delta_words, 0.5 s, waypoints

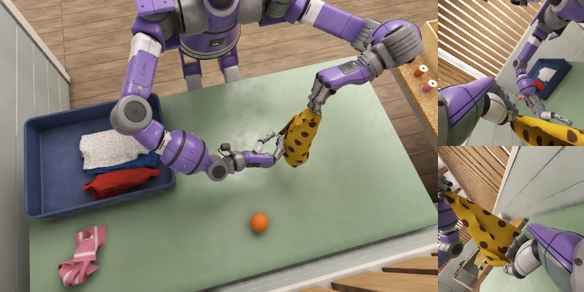R 189 864 371, 55 14 82, 83 0 -56, 9, tips 16 33 124, 21 57 126, 4 57 126, -12 60 122. L 247 649 370, -30 87 -40, 93 36 8, 0, tips 14 -44 124, 23 -51 126, 3 -48 126, -12 -47 121. Base. Camera 1040, 1 93 37, 100 -1 0

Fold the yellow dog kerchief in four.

R away 4 close 9t500508500i500490499m500489500r500490500 Lt505472486i496519491m502510495r500500500 B500500500
